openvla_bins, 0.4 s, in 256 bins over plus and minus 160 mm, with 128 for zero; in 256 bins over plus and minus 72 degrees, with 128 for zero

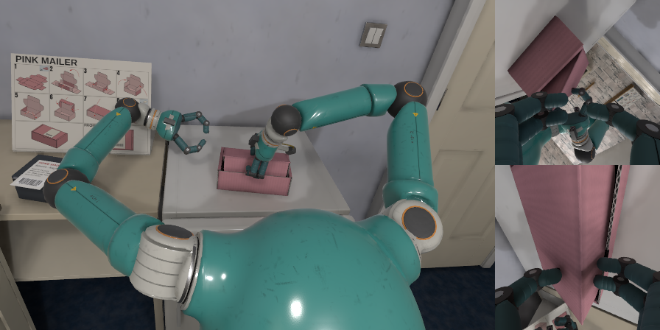R 12 -9 981, -34 41 85, -5 89 -45, 38, tips 0 -27 129, 12 30 131, -12 26 130. L -120 -81 992, 92 31 23, 27 -94 19, 21, tips 0 20 130, 12 -19 130, -12 -19 130. Base. Camera 627, 11 -83 -55

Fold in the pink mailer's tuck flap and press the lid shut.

127 136 121 84 124 127 65 128 129 128 128 128 128 128 127 128 128 128 128 128 128 128 43 128 128 128 128 128 128 128 128 128 128 128 128
